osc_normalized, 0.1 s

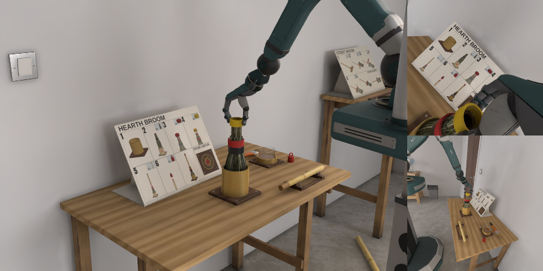R 566 161 286, 0 0 -100, 96 28 0, 43, tips 15 14 125, 21 72 125, 5 72 125. Base. Camera -625 1170 719, 77 -56 -30, -59 -81 0

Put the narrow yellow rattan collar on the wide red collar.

[0.002, 0.001, -0.012, 0.000, 0.000, 0.000, 0.41, 0.000, 0.000, 0.000, 0.000, 0.000, 0.000, 0.000, 0.000, 0.000, 0.000, 0.000, 0.000]
